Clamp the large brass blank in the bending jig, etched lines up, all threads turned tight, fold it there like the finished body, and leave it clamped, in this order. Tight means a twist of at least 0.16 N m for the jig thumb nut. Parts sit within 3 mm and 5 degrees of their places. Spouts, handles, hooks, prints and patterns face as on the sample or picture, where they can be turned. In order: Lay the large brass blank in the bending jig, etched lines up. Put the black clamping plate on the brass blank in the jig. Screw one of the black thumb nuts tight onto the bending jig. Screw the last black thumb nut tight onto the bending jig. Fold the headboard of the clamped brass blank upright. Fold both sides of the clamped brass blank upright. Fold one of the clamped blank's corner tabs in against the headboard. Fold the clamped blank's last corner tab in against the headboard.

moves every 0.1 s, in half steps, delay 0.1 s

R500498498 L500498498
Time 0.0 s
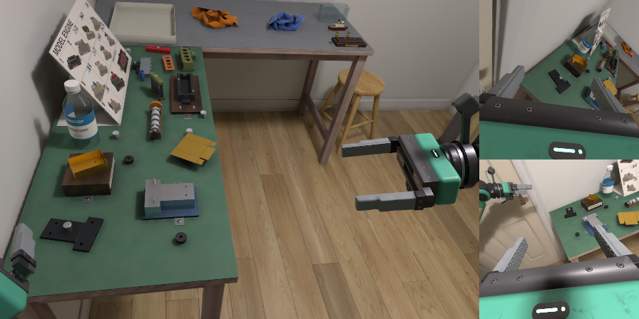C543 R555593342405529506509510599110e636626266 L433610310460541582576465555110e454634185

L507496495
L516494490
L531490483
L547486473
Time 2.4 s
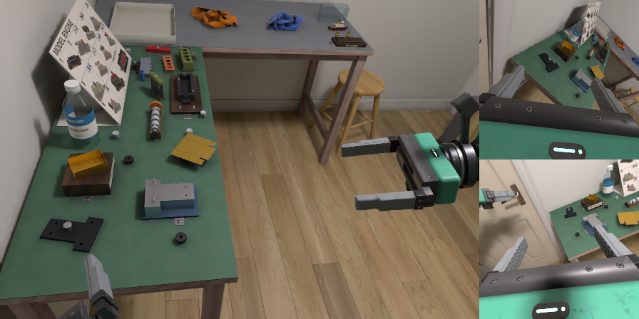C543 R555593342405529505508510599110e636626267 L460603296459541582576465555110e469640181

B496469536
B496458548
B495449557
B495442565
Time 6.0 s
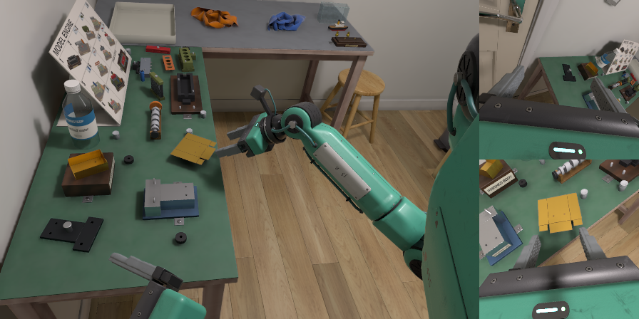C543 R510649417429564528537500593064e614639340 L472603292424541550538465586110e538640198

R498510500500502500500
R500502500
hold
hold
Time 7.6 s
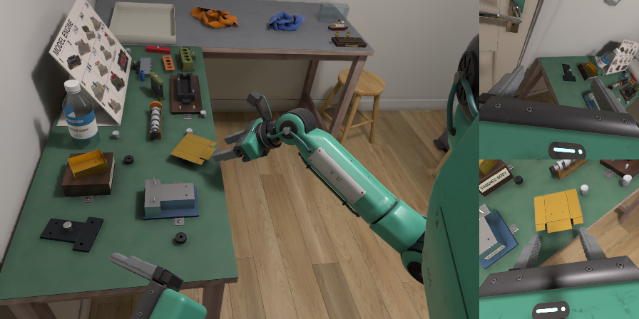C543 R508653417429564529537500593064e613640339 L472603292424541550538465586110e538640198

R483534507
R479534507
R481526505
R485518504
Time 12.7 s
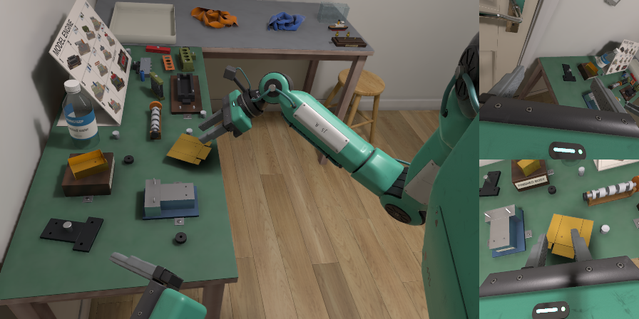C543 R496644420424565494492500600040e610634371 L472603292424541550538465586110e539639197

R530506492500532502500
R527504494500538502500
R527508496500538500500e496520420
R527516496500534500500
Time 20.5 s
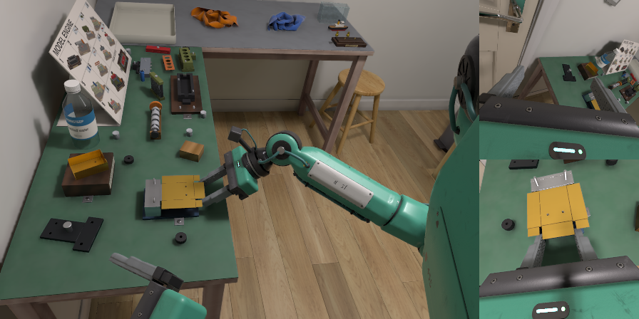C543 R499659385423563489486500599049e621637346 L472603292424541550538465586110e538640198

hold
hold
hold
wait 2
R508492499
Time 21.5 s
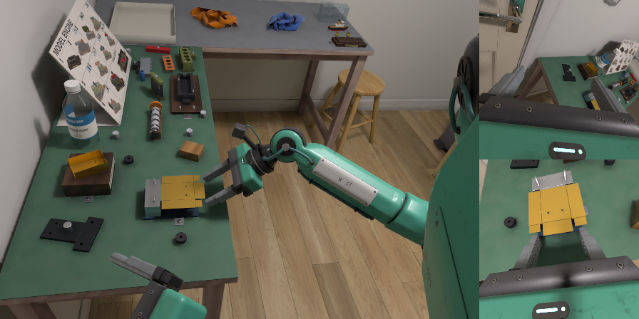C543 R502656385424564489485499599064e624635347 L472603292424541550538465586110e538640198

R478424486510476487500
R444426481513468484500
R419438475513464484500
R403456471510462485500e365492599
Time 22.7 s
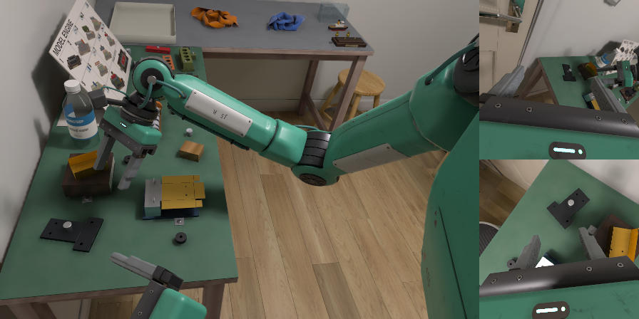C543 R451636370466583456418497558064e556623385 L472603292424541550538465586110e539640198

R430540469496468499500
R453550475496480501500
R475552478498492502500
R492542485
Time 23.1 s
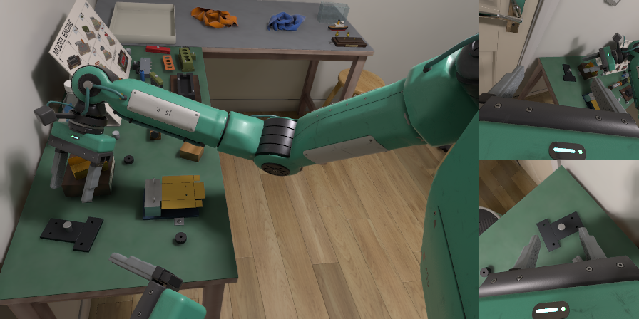C543 R435644364479582447407500537064e537615381 L472603292424541550538465586110e539640198

R497524491
R499510496
R501504496
hold
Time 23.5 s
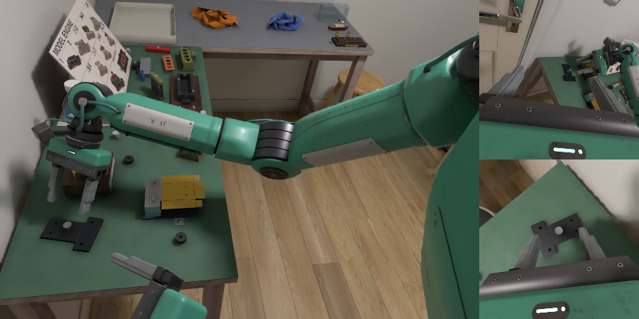C543 R433650362479582446407500536064e536616379 L473603292424541550538465586110e539640197

R502498498
R502498498500498500495
R501502496
R499510494500500500495
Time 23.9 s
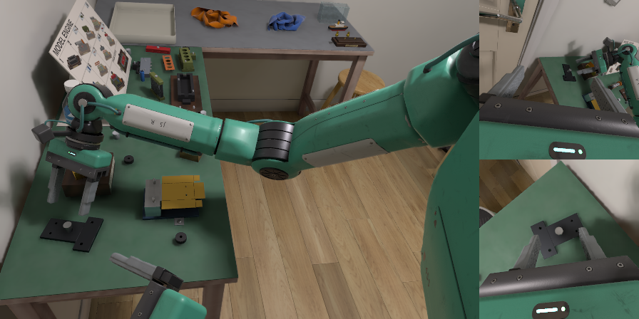C543 R433651362479582446407500536059e536616379 L472603292424541550538465586110e539640197

R500520490e494506485
R498528486500500500495
R497532481
R497534481500498500495
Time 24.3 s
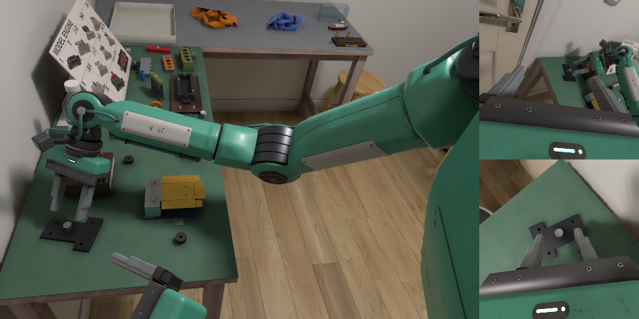C543 R433655360480582446407500536049e536617377 L472603292424541550538465586110e539640197

R498528486
R500518490502500500495
R501510492
R501506494500500500497
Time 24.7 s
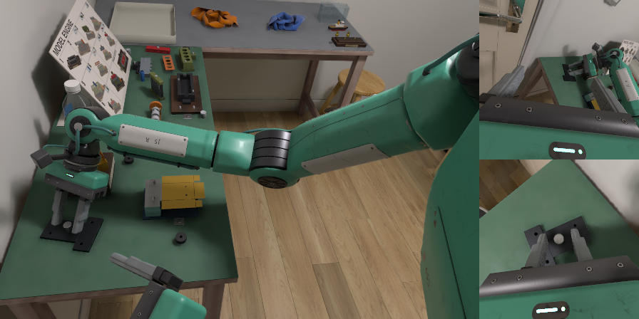C543 R432662357480582446406500535039e535618375 L472603292424541550538465586110e539640197

R500502498
hold
hold
hold
R502498498500500500464
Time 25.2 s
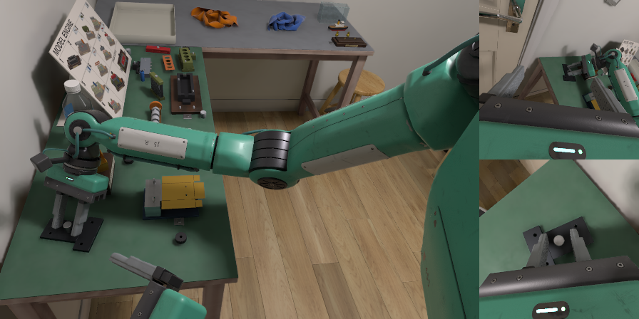C543 R432663357480582446406500535036e535618375 L472603292424541550538465586110e539640197

hold
hold
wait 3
R502488498
R502478498500502500500
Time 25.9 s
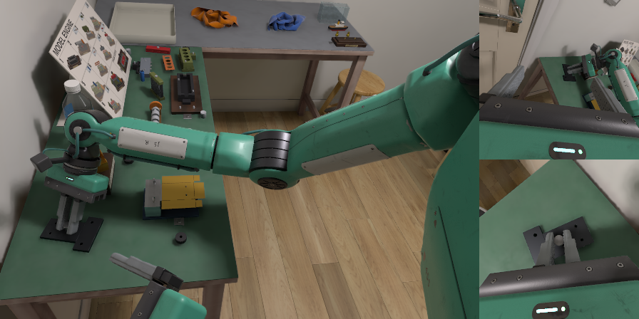C543 R432663357480582446406500535015e535618375 L472603292424541550538465586110e539640197

R500460500500508502500
R502452502500516502500e510508500
R504450503500530500500
R504456503500542500500
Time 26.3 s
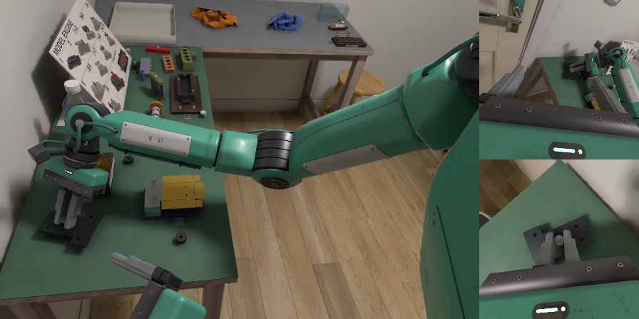C543 R432657357476582448409500541015e537619375 L472603292424541550538465586110e539640198

R503462507500550500500
R505464507498554500500e533526481
R507466507498556502500e532528475
R511468508500558500500e531528472
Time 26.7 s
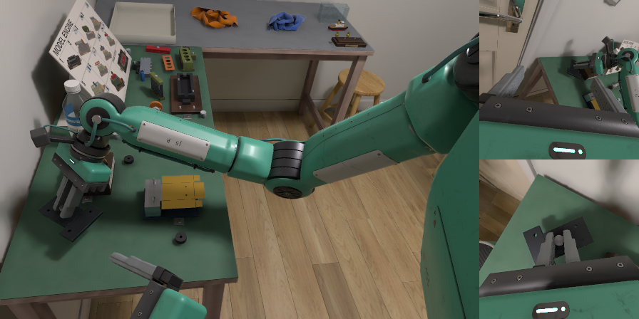C543 R432649358460582459429500571015e544624373 L472603292424541550538465586110e539639197

R517470511500558500500e529526470
R520472513500558500500e529522472
R524476514500558500500e531512499
R528480514500556500500e530502529
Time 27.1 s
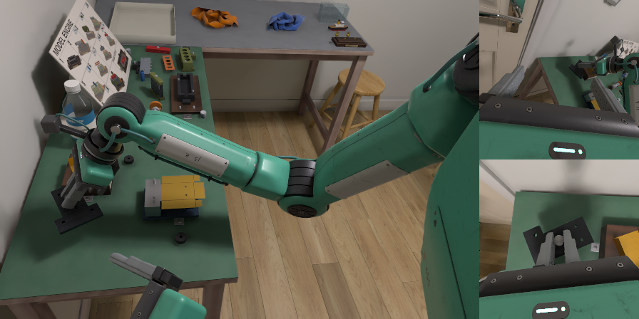C543 R435643361446582481466500594015e552630367 L472603292424541550538465586110e539639197

R532484515498556500500e526494542
R532488515498558500500e519488547
R532488515500558502500e509458588
R534488513500558502500e493424624
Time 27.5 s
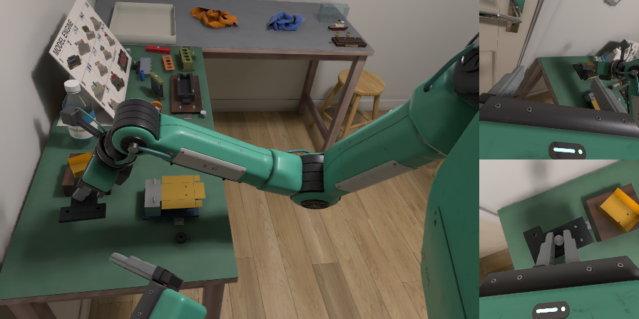C543 R442640365443582506510500600015e558629375 L472603292424541550538465586110e539640198

R538492516498558500500e477408620
R540494518498558500500e466416588
R540494518498558500500e463434555
R540492516498558500500e463454527
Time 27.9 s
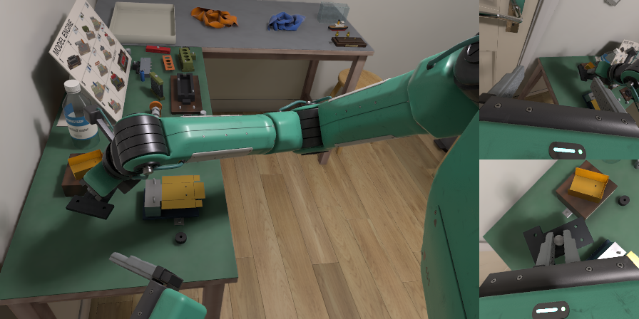C543 R449639368450582530551500586015e554613398 L472603292424541550538465586110e539640197

R538492514500558500500e464464513
R539492512500558500500e462466508
R541490512498558498500e460464508
R541490512498560498500e462464508
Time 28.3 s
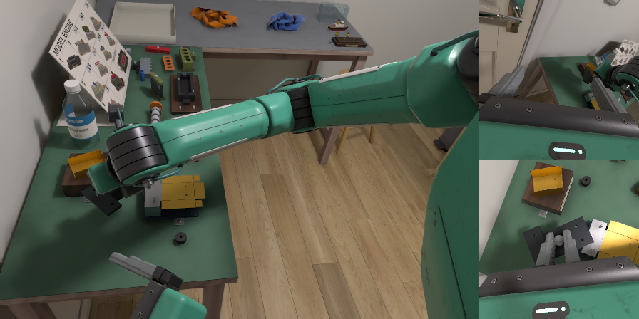C543 R457638372467581548583500556015e547604403 L472603292424541550538465586110e539640197

R541488510500560500500e463462506
R541488508500558500500e467462507
R539490508500552500500e468450513
R537498508500546500500e468438521
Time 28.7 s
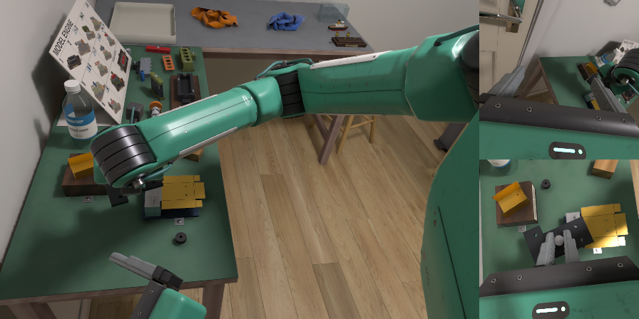C543 R466637374491582557599500515015e540596405 L472603292424541550538465586110e539640198

R533514509500534500500e481452519
R527526510498522498500e494476511
R519524507e499488506
R512518504500504500500e499490504
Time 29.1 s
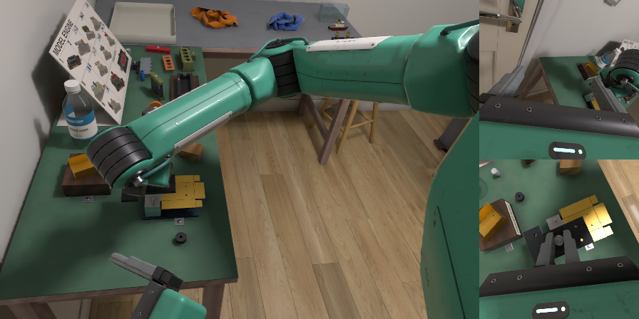C543 R473641377506582557599500489015e537586409 L472603292424541550538465586110e539640198

Re498494502
hold
hold
hold
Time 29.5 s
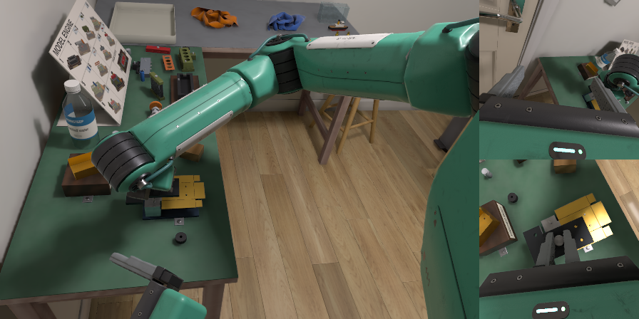C543 R475644378507582557599500488015e537585410 L472603292424541550538465586110e539640197

R504496501e499492504
R509496505e501486508
R518496513500498500500e507476517
R526500516e510468524
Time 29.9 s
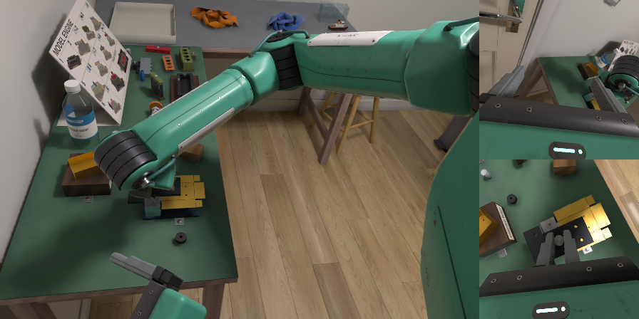C543 R476644379507582557599500488015e537584411 L472603292424541550538465586110e539639197

R528500518500498500500e511468522
R526502518e515480519
R519504511500498500500e513492510
R510508504
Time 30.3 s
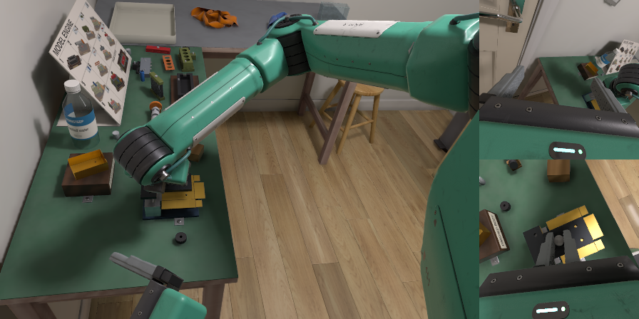C543 R481645383506582557599499489015e541578416 L472603292424541550538465586110e539639197

R504508501
R502508498
R500510498
R500510498
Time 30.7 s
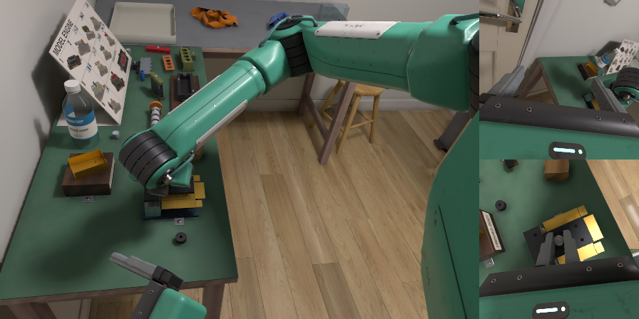C543 R482648384506582557599499490015e542578416 L472603292424541550538465586110e539639197

R503510496
R503508496
R500506498
R500502498
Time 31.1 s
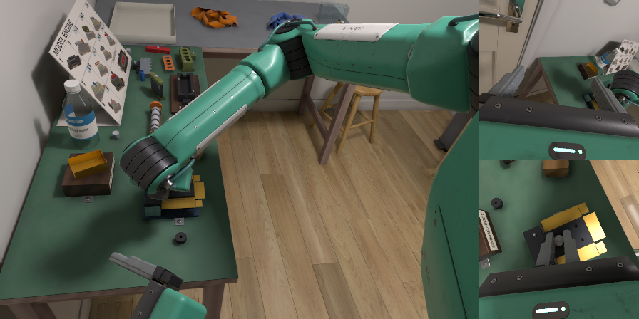C543 R482651384506582557600499490015e542580415 L472603292424541550538465586110e539639197

hold
hold
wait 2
R502496498500500500521
hold
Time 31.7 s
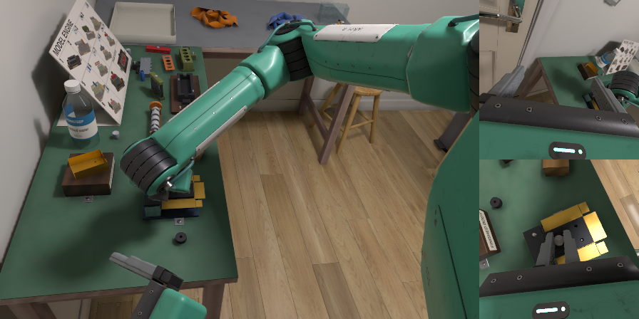C543 R482652384506582557600499490015e542580415 L472603292424541550538465586110e539639197

hold
hold
hold
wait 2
R501490496502500500506
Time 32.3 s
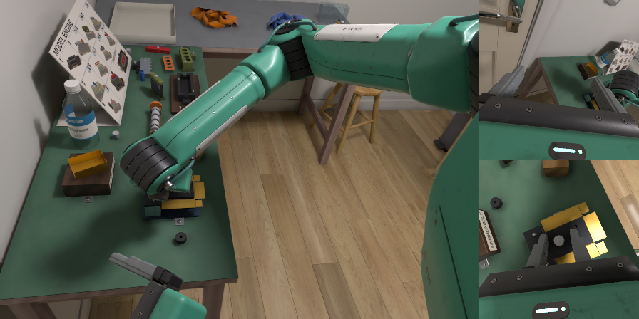C543 R482652384506582557600499490036e542580415 L472603292424541550538465586110e539639197

R501478492500500500500
R502468488497492495500
R502462488496484489500
R500466486493474483500
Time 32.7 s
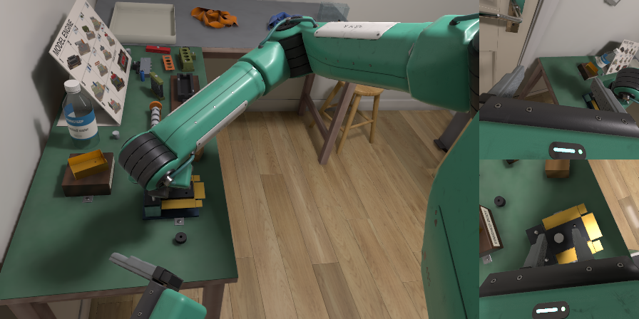C543 R482647382506583556600497494042e542579416 L472603292424541550538465586110e539639197

R502472486489464478500
R504478486486456476500
R504482484484452473500
R505490481484450473500
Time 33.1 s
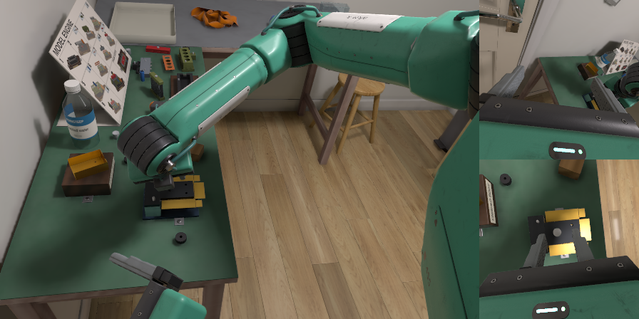C543 R482642379505587550595481524042e542574418 L472603292424541550538465586110e539639197

R508496477486448474500
R510500477486448476500e499482506
R510500477483448477500
R510500475485446479500
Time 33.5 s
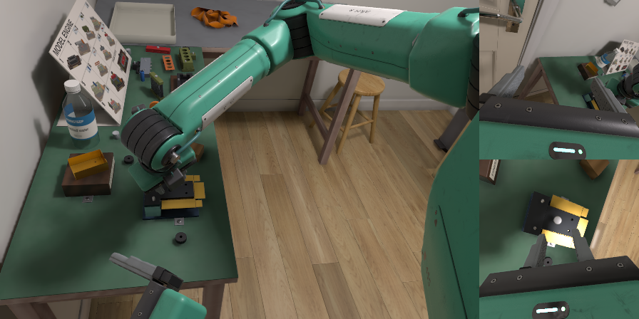C543 R483641375504591541573469561042e542570419 L472603292424541550538465586110e539639197

R510500475485446479500
R510500477485446481500
R510500477485444481500
R512500476486444484500
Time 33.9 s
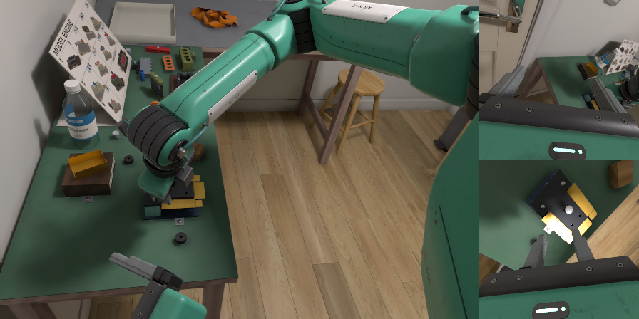C543 R485642370503595531537470588042e543568421 L472603292424541550538465586110e539639197

R510500475486444486500
R510500475486444488500
R510500477486444488500e501486504
R510500477486444488500
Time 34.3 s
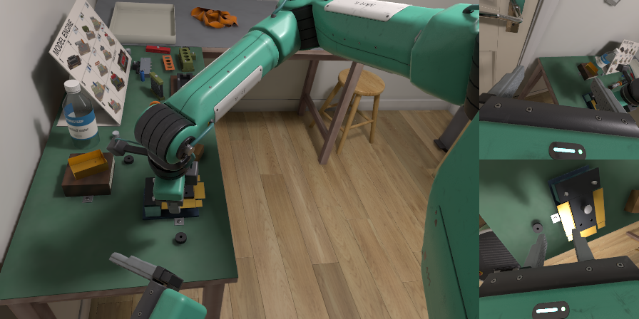C543 R487642365502598522493478597042e544566422 L472603292424541550538465586110e539639197

R510498475487444490500
R510500475487442492500
R510502477485442494500
R507508483486442496500
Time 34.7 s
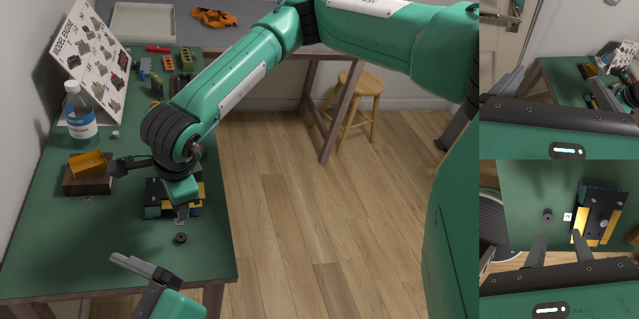C543 R489643360502599512451490587042e545564422 L472603292424541550538465586110e539639197

R506514487486442496500
R504520488488446498500
R501524492490454500500
R503532494492466501500e500506498
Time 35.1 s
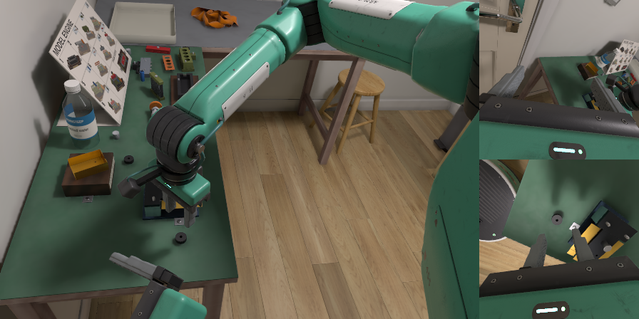C543 R490646357500600503420498560042e547564423 L472603292424541550538465586110e539639197

R503538494494476499500e495508495
R501532496498488500500
R502524498
R502510498
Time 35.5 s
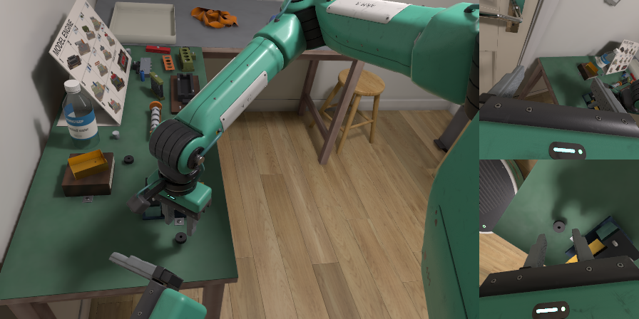C543 R490654357501600500412501547042e547566423 L472603292424541550538465586110e539639197

hold
R501498496
hold
hold
